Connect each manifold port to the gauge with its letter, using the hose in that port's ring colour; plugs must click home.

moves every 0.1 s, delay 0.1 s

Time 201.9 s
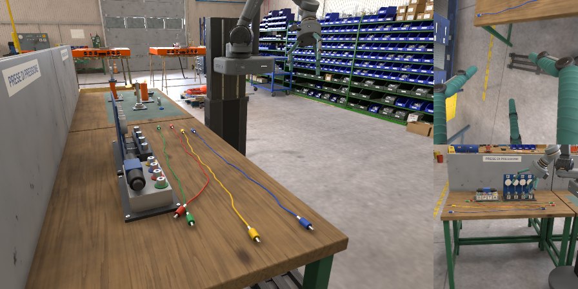C521 R597533540493582443405511528128e558434593

hold
B503500502
B510500507
B519500514
B529500521
B538499527
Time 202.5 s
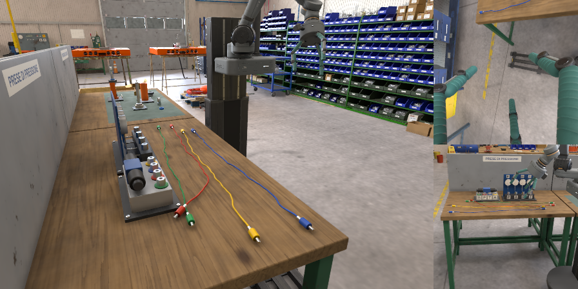C521 R602532537495582443404512526128e561434590

B546498533
B553497538
B559495542
B563493545
B565490548
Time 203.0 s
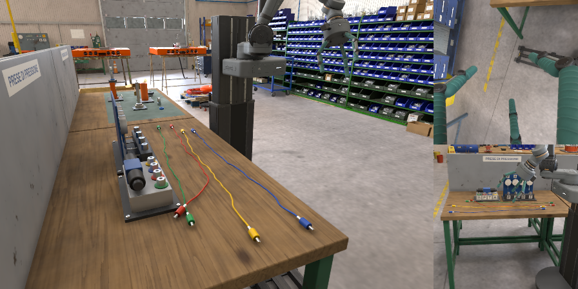C521 R628533523502582442401511512128e578434571

B565488549
B565486550
B563483549
B560482547
B555481545
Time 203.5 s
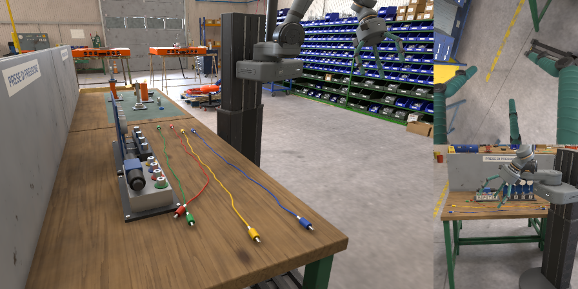C521 R658533508513582444401511494128e601434547

B549481541
B543482537
B536483532
B529486526
B521489519
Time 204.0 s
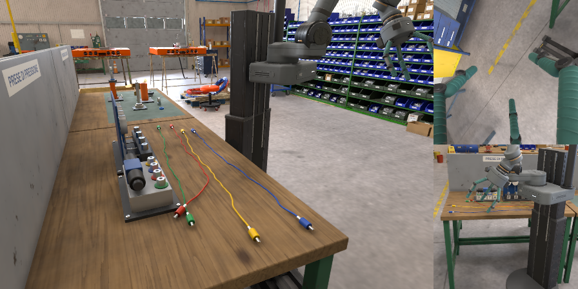C521 R679533500520582446403511480128e618434530

B513492513
B506497506
hold
hold
hold
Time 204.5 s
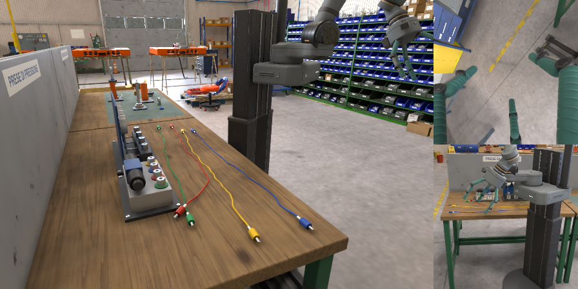C521 R683533499522582447403511477128e623434525

hold
hold
hold
hold
hold
R500501500
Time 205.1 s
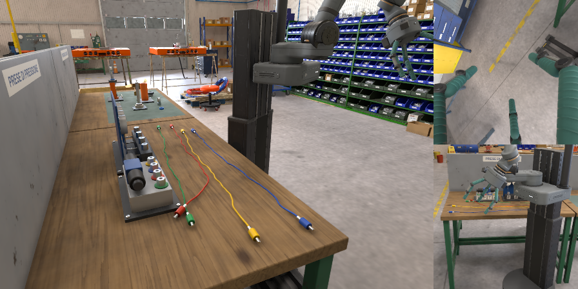C521 R683533499522582447403511477128e623434525

R500507500e500507500
R500515500e500515500
R500522500e501521500
R500526500e503522501
R500525500e502522501
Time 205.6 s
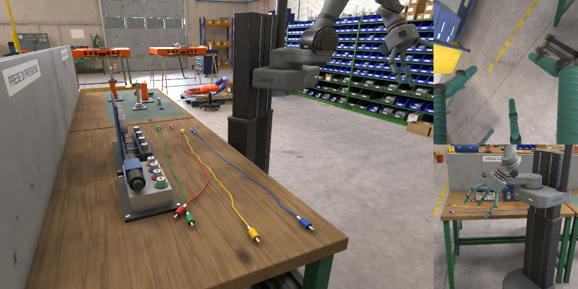C521 R683540499522582447403511477128e623440525

R500522500e500522500
R500520500e499522500
R500521500e500522500
R500519500e498521499
R500513500e496517499
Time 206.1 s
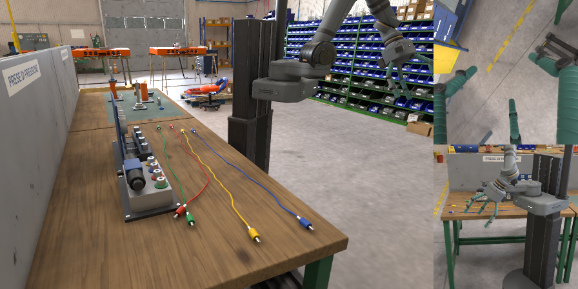C521 R683552499522582447403511477128e624452526

hold
R500500500
hold
hold
hold
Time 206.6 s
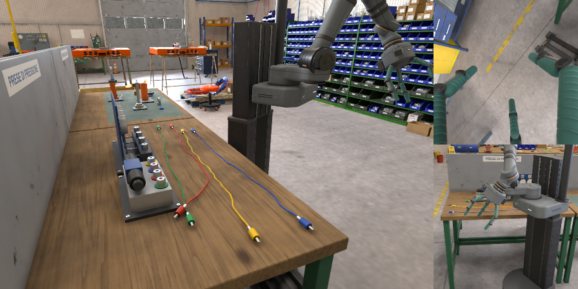C521 R683554499522582447403511477128e623456525

hold
R498501498500501500500
R495504495501504501500
R492506490503508501500
R488508486504511502500
R483511482505514502500
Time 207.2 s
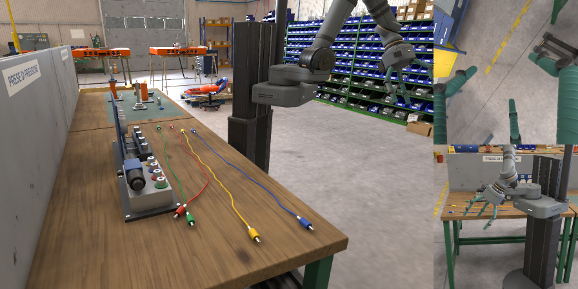C521 R681556497518583447402511483128e623456524

R479514480506518502500
R476515478507521502500
R473517477508524503500
R470518477509527502500
R468519479510530501500e508505477
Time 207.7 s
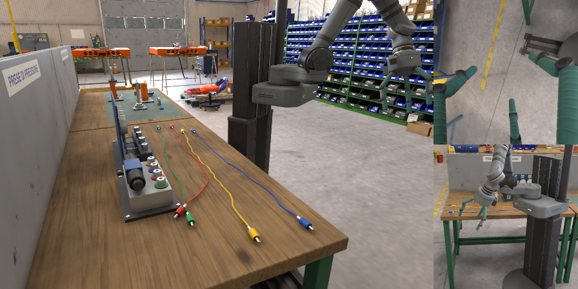C521 R669563486497589455402506519128e627459517

R467519481511533501500e506505473
R467520484513535500500e504506469
R468519485513537499500
R471518486513539497500
R475517486513542496500
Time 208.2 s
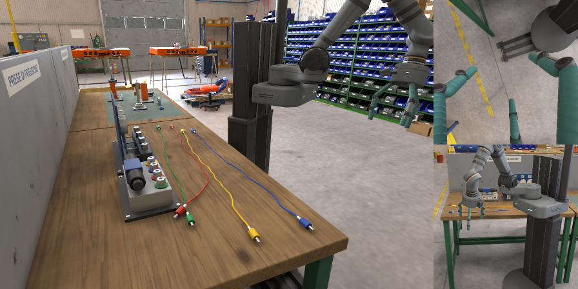C521 R652574476476596485433494574128e629462502

R479516484513543494500e487511457
R483515481513544493500e482510457
R487513477512546492500e474512456
R487511469511547490500e466513457
R486508461510547488500e460512460
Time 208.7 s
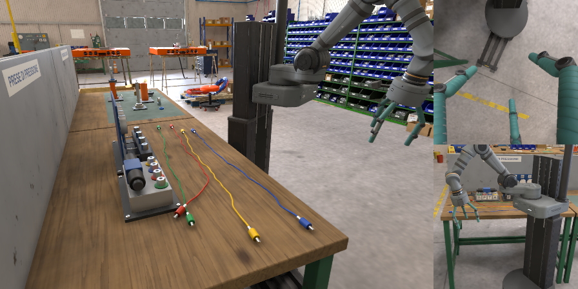C521 R642582466491596525506475597128e621468478

R485506455508547488500e454513464
R480505448506548488500e449513469
R472504441505548487500e445513473
R463502437503547486500e442514479
R453501435502546487500e440514485
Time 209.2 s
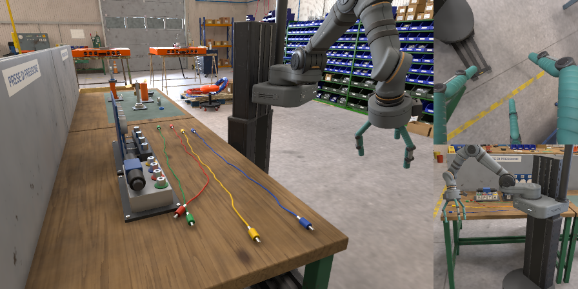C521 R632585440539588527570453554128e596476459

R442500436500546487500e439514492
R432499439499545488500e441512499
R423499446498543489500e443513505
R417499453497540490500
R412499461496538492500
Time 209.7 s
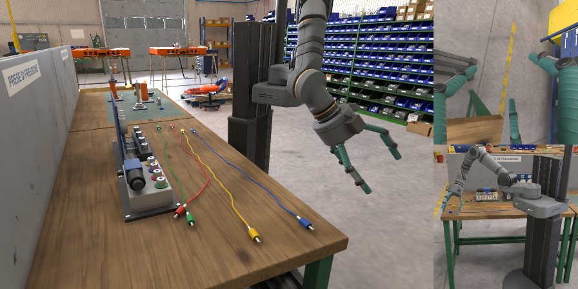C521 R600586407564575483574434488128e564484455

R411499470496536493500
R413499480496533493500
R417499489496530494500e466511521
R422499496496527496500
R431500501496524497500
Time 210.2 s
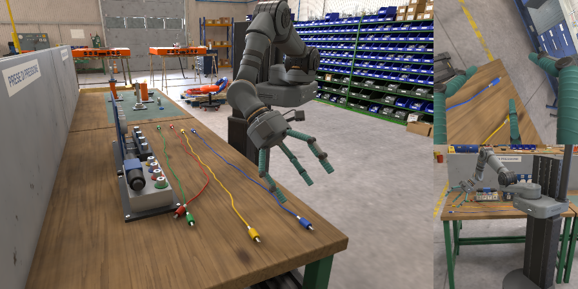C521 R553585392549564441543423453128e539491463

R440500504497521497500
R450500505498517498500
R462500506498513499500
R473500505499509499500
R484500503499505499500
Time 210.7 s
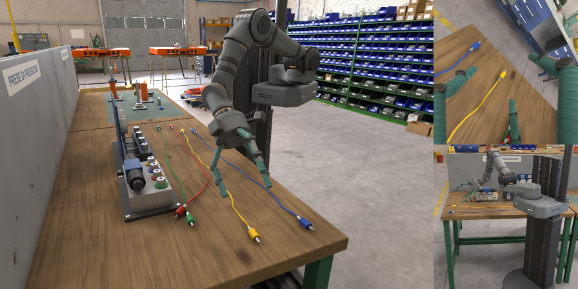C521 R523585394528558424521419446128e528494471

hold
hold
hold
hold
R500503501500500500460
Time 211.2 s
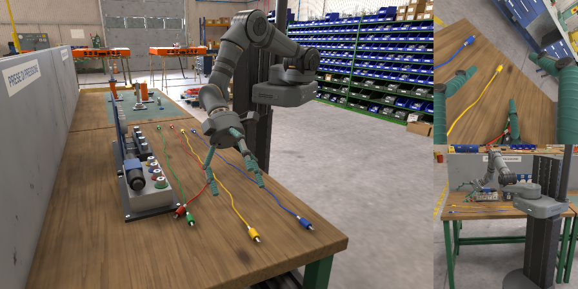C521 R519585394525557422517418446128e527494473

R500507501500500500460
R500511500500500501460
R500513500500500501460
R500516500500500500460
R500519500500500500460
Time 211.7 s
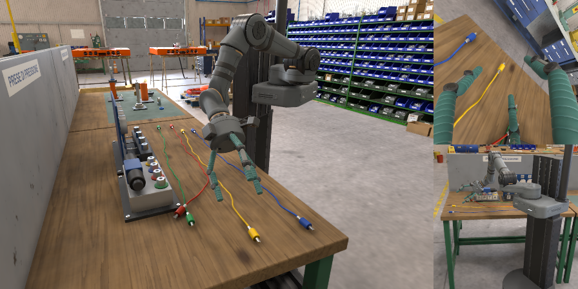C521 R519589395525557422518418446104e526498472

R500520500500500500460
R500519500500501500460
R499517500501501500460
R500514500501500501468
R500510501
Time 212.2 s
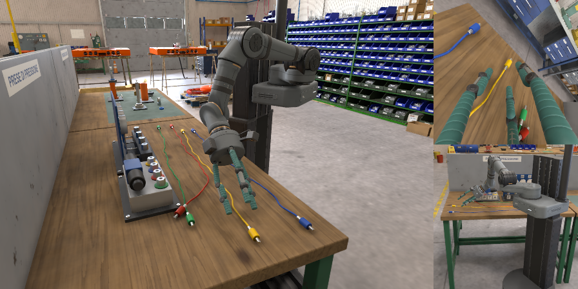C521 R519599394525557422518418445059e524506470

R500506501
R500503500
hold
hold
hold
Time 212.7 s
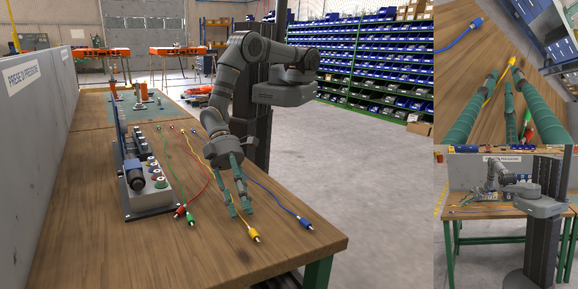C521 R519602395525558422518418445036e524508470

hold
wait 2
R500499492499500499488
R501499482
R503500473
R505502469500499500500
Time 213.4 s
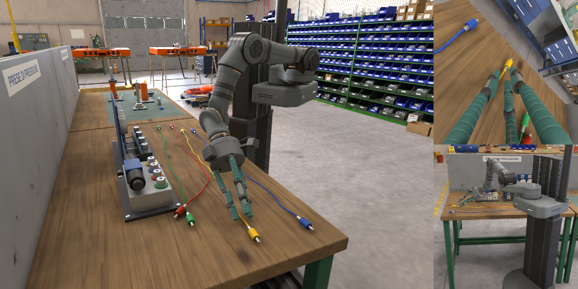C521 R519602389525557422517418446024e524510468

R506507473
R505511479
R503513487
R502513494
R502517495
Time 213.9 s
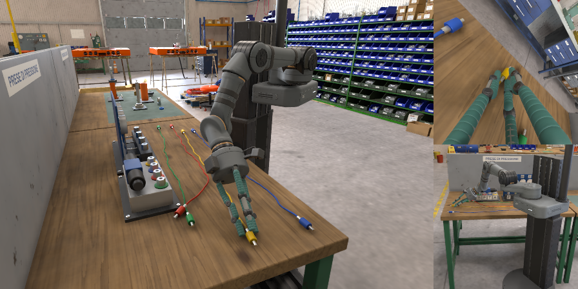C521 R521605379526557422518418446024e526516462

R502520495
hold
R503520495502499501500
hold
hold
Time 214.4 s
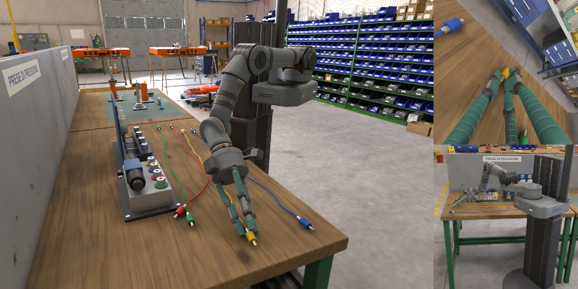C521 R521605379527555421517416448024e526518462

R501510500503503502500
R499502505503506502500
R498501506502505501500
R499503505
hold
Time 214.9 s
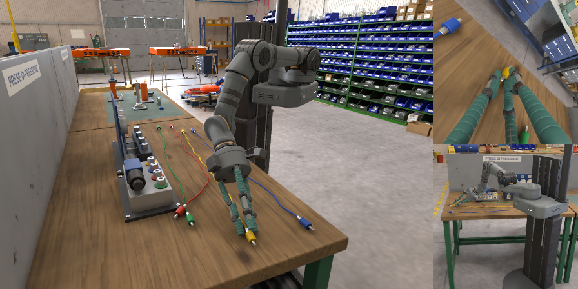C521 R521605380522556420515417446024e528515463

hold
hold
R499502503501502500485
R499501505501504500500
hold
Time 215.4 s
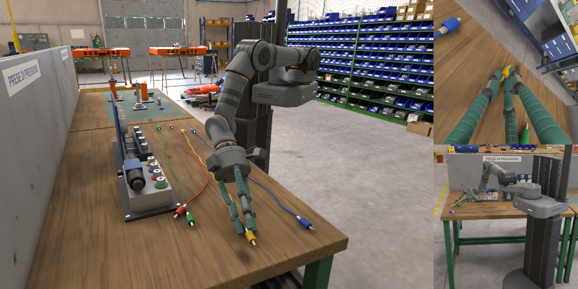C521 R520605381520556420513417445021e529515463

hold
hold
R500499500500500500488
R500492500502499502500
R499484501504498504500
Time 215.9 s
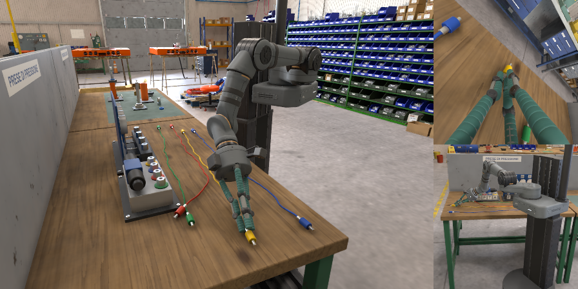C521 R520605382519557420513418444011e530514464

R497475502507495506500
R495468505511493508500
R489464510513492510500
R483464515514492511500
R478467520514492511500
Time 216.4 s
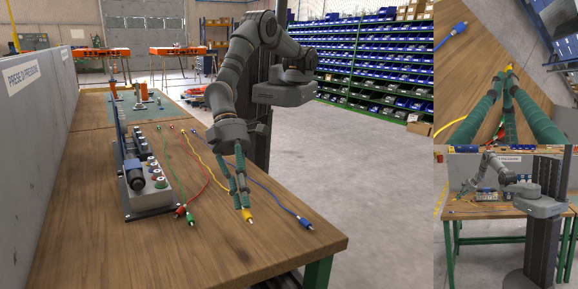C521 R517589385517573433531432434010e532495464

R475470523514491511500
R473475525514491511500
R472479526514492511500
R471482528515492512500
R470484529515491512500
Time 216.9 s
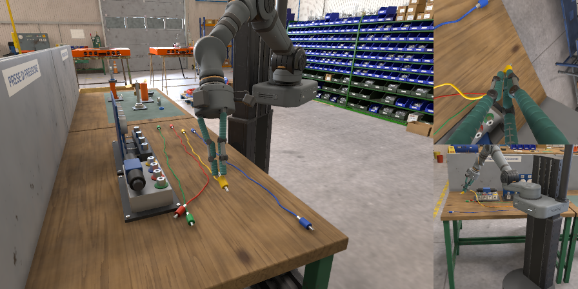C521 R504575397508589456554459426010e530480469

R469486530515492512500
R469488530515492511500
R469489531515492511500
R469491531515492512500
R469492532515492512500
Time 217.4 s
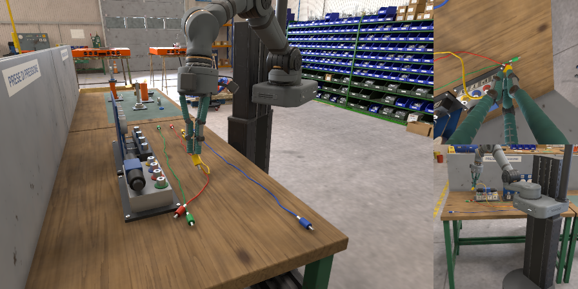C521 R487567413492598480570491430010e528477471

R469493532515492512500
R469494532515492512500
R469496532515492512500
R468498532515492511500
R468501533515491511500
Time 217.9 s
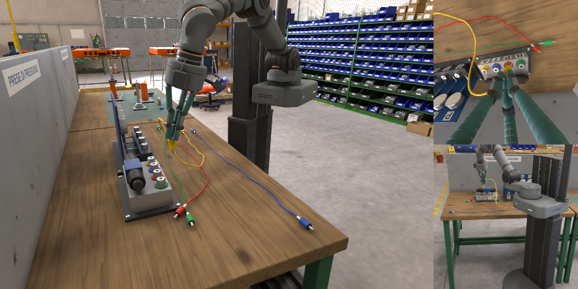C521 R470564429472596502578524443010e527477471

R468506532515491512500
R470510529514492512500
R474516523513493511500
R480521516511494509500
R488519508507496506500
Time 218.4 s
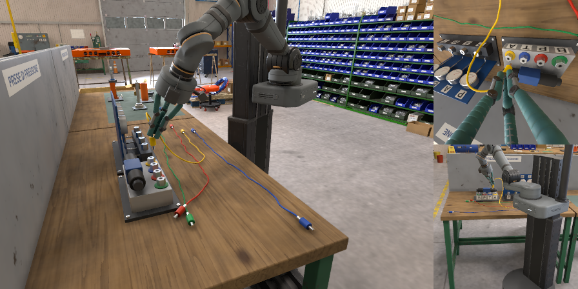C521 R454569443452586519578552464010e525480470

R495514503504498503500
R499507501502499502500
R500503500
hold
hold
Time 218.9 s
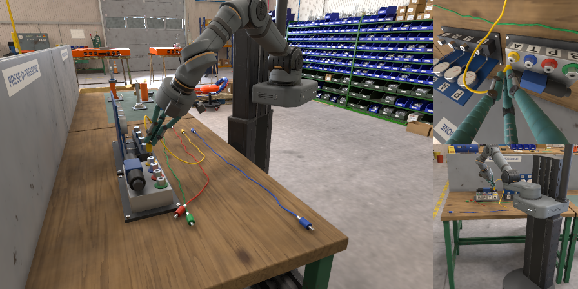C521 R452574444447582522576558469010e525484467

hold
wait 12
R500503503500499500500
R500505505499498501500
R500505504
R501504502
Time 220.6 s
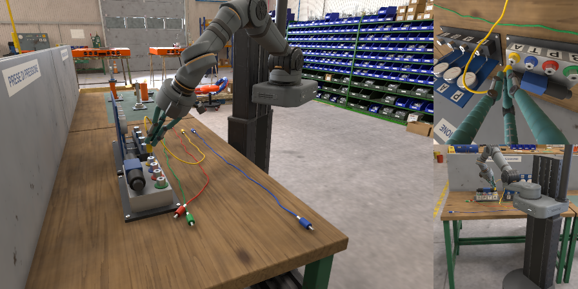C521 R452575446446582521576558470010e525484468

R501504500
R500505500
R500505500
R500505500
R500507500
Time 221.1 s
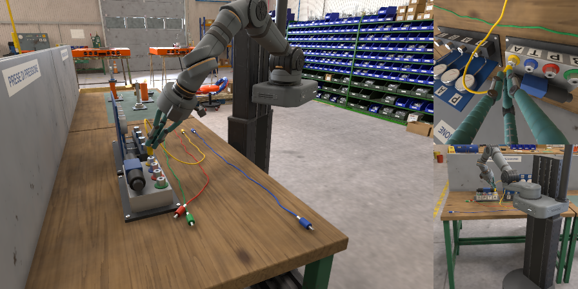C521 R452577446446581520576558470010e525485468

R500508500
R500507500
hold
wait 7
R500507500
R500510500
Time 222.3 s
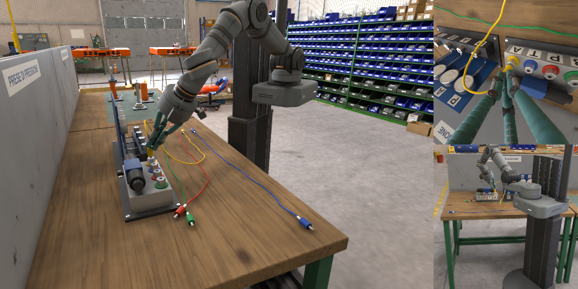C521 R452578446445581520575559470009e525486467

R500514500
R500518500
R500520501
R500519501
R500518500
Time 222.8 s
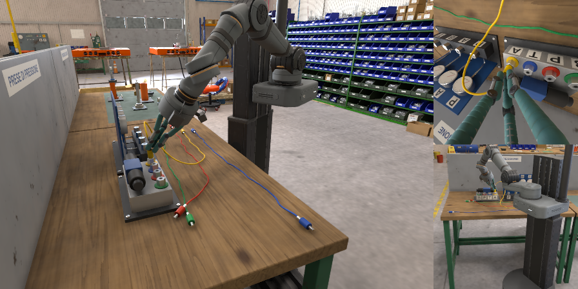C521 R452580446444580520574560470010e525487466

R500517500
R500512500
R500507501
R500501501
R500497501
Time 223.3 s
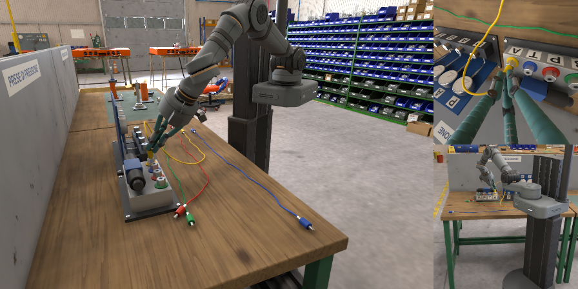C521 R452580446444580521575559470010e525487466

R501496500
hold
hold
hold
hold
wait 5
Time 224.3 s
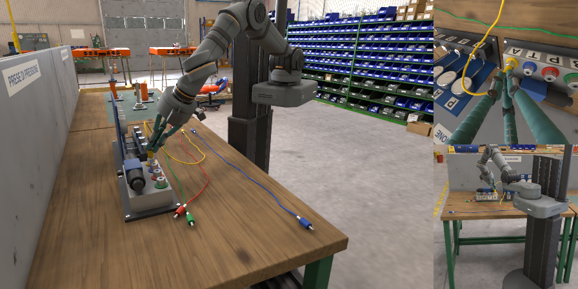C521 R452580446446582520576557470010e524486467

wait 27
R501496500500500501516
hold
hold
hold
R500502501500500500512
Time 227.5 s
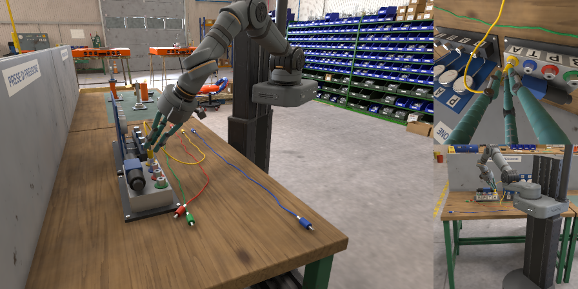C521 R452579446446582520576558470024e525486467

R503497500
R507490499499501499500
R513485497496503496500
R518483496493504493500
R523483495491505490500
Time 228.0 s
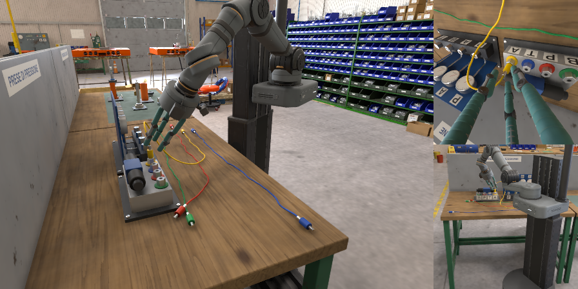C521 R455575445448583519577555467036e527482469

R528485494489506487500
R533490491488506486500
R536494489487506486500
R540498487487507486500
R541500486487507486500
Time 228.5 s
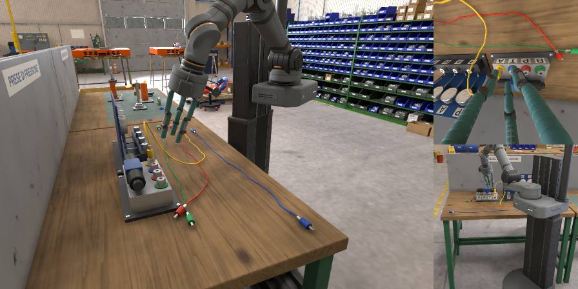C521 R471569441469595505582530450036e530472476

R543503483487507485500
R545505481487507485500
R546506480487507486500e504491507
R545506480487507486500
R544507480487506486500
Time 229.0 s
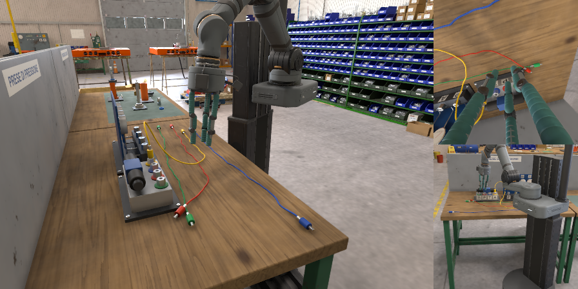C521 R494570432493599485577496437036e534466481

R544509479487506486500
R545510478487506486500
R545511479486507485500
R544512480486507485500
R542514480487507486500
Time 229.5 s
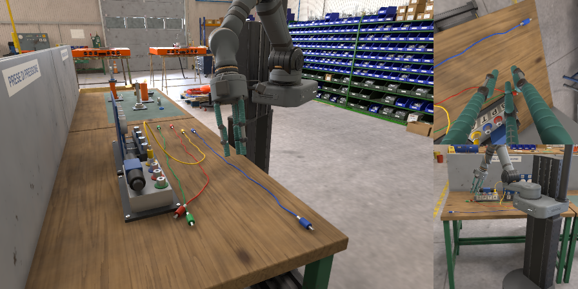C521 R518575421514591462564462433036e536466481

R542517479487506486500
R542519479487506486500
R540522480487507487500
R538526481487507487500
R531529485488506488500
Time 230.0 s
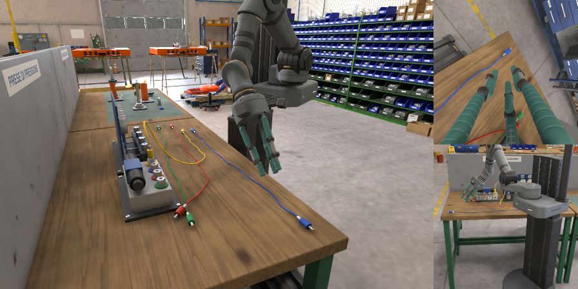C521 R541584411529574440543433439036e536475473

R522530489490506489500
R512525494492505492500
R506518498495503495500
R502510500
R501504501
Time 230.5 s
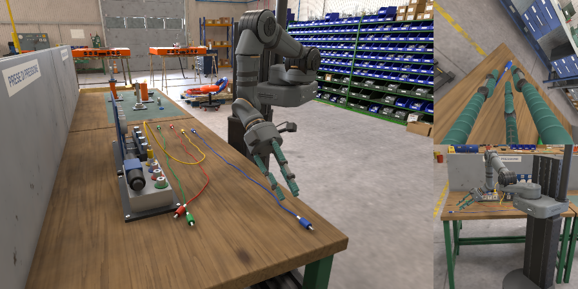C521 R551597406534558426525418448036e532496467

hold
hold
hold
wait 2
R503502490500500500488
R505505480
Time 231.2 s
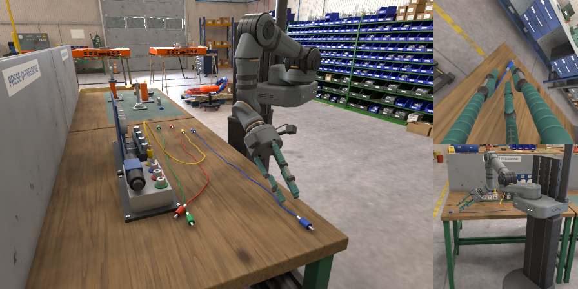C521 R551598405534557426524418448036e531497467

R507507475
R505509476
R504510482
R502511488
R501510494
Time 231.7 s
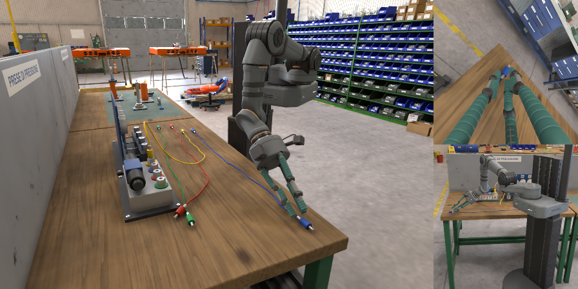C521 R554602394535557426524418448024e536502460

R500509499
R500505500
R500503501500500500500
hold
hold
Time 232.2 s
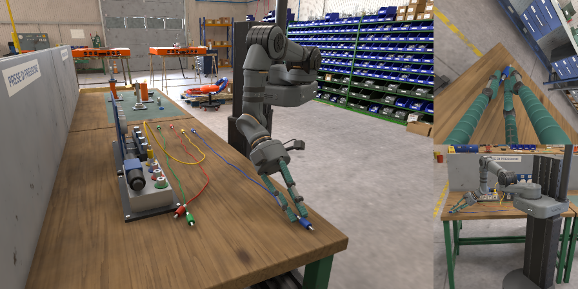C521 R554605393535556425524417449024e537505459

R500502501501500500485
hold
hold
hold
R500499500
R500498500500500501494
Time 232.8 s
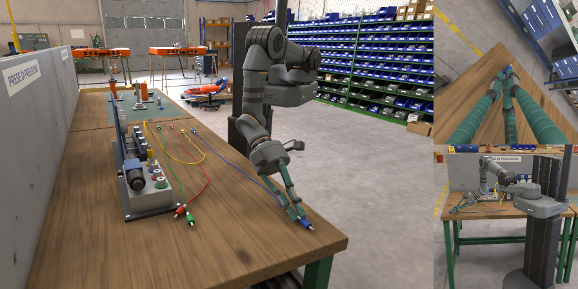C521 R554605393535557426524418448012e536506459

R498491501501499502494
R495483502503498504500
R487474505507496507500
R479470509510495509500
R469469513512494511500
